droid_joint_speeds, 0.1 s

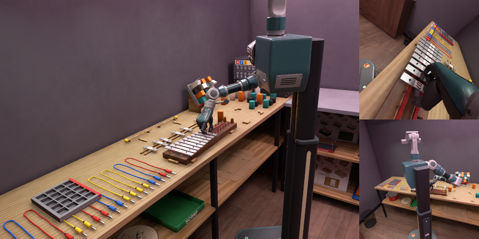R joints -33 49 10 115 76 -56 -48, 310 -276 46, -5 4 -100, 64 77 0, 15, tips 18 26 107, 17 67 108, 7 45 63, -10 43 56, -22 42 51. Torso joints 801. Base. Camera 483 1198 670, -1 -94 -34, -100 4 -6

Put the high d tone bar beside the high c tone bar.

[0.03, 0.11, 0.10, 0.11, 0.06, -0.10, 0.16, 0.84, 0.000, 0.000, 0.000, 0.000, 0.000, 0.000, 0.000, -0.011, 0.030, 0.003, -0.004, 0.015, -0.006, -0.006, 0.010, 0.000, 0.000, 0.000, 0.00]
